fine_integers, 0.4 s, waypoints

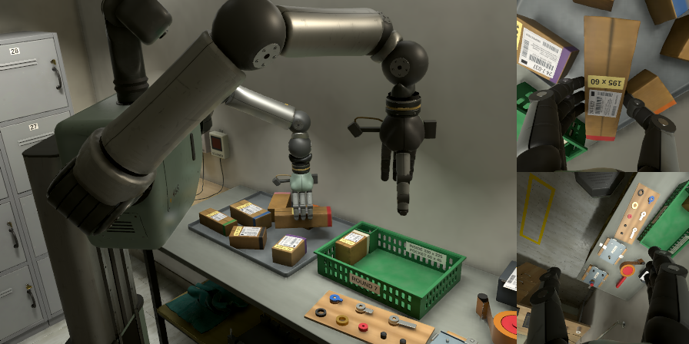R 560 0 477, 0 0 -100, 0 100 0, 126, tips 0 -75 145, 23 74 147, 0 74 147, -23 74 147. L 303 623 112, 0 -1 -100, -13 99 -1, 52, tips 0 38 145, 23 -33 147, 0 -33 147, -23 -33 147. Base. Camera 479 -877 869, -19 91 -37, 98 18 -7
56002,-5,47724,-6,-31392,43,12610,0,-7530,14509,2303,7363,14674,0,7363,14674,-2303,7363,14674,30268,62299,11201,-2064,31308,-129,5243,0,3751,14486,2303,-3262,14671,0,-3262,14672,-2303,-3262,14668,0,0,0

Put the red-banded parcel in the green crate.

56026,-70,47723,-7,-31406,18,12610,0,-7528,14510,2303,7360,14675,0,7360,14675,-2303,7360,14675,37818,58028,17460,898,31379,-61,3762,0,2421,14277,2303,-2511,14562,0,-2512,14563,-2303,-2512,14559,-7,-5,-1
